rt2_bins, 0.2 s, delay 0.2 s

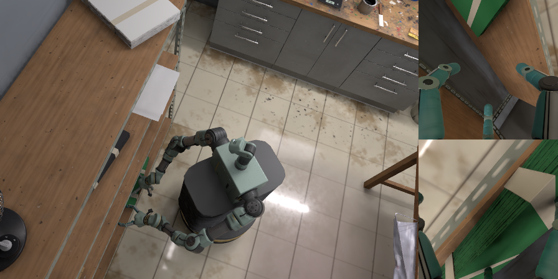R 472 -341 5, 45 -25 -86, 74 -43 51, 142, tips 0 -109 127, 93 59 128, -98 57 126. L 623 -110 241, 62 -53 -58, -37 45 -81, 111, tips 0 63 147, 55 -32 147, -55 -32 146. Camera 685 404 2428, -31 -32 -89, -88 45 15

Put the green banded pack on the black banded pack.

0 133 143 128 128 128 123 0 128 128 128 129 126 128 129 127 128 128 128 128 128 128 128 57 128 128 128 128 128 128 128 128 128
